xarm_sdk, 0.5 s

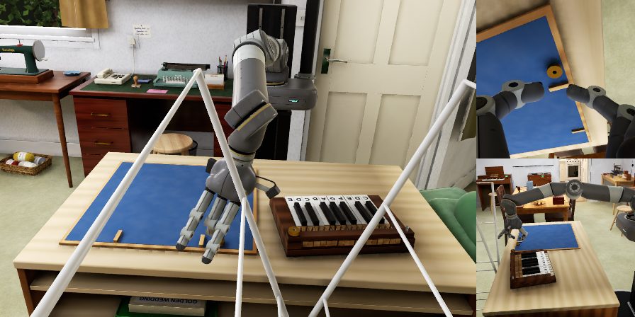R 820 -122 60, -3 -21 -98, 93 -36 5, 28, tips 0 -27 158, 30 125 157, 0 24 160, -30 125 157. Base. Camera 1553 -67 570, -91 -3 -42, -4 100 3
arm.set_servo_cartesian([819.7, -122.2, 59.9, 177.2, 11.9, 68.2])
arm.set_gripper_position(153)
arm.move_thumb(0.0, -26.8, 158.1)
arm.move_index(30.3, 124.6, 157.0)
arm.move_middle(0.0, 24.0, 160.1)
arm.move_ring(-30.3, 124.7, 156.9)
base.move(0.0, 0.0, 0.0)

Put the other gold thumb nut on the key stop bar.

arm.set_servo_cartesian([819.9, -122.4, 45.0, 177.0, 11.9, 68.0])
arm.move_thumb(0.0, -26.6, 157.3)
arm.move_middle(0.0, 24.5, 160.0)
arm.move_ring(-30.3, 123.9, 157.5)
